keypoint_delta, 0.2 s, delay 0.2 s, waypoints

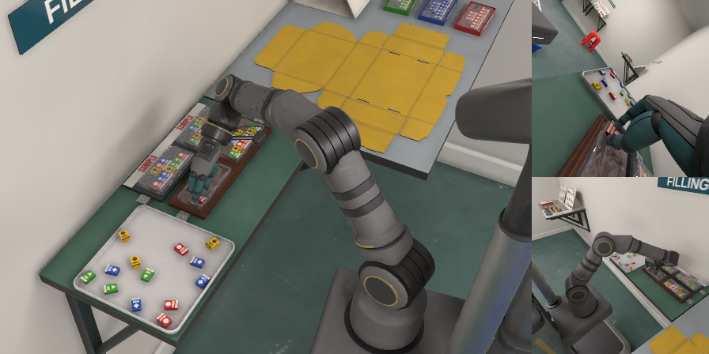R -126 997 907, -21 96 -17, -42 -25 -87, 5, tips 13 26 105, 13 50 106, 6 37 55. Base. Camera 1829, 1 72 69, 100 -1 0

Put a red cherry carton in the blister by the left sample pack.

R498501498502501503498499495t500499500i500501500m500499501 B500500500
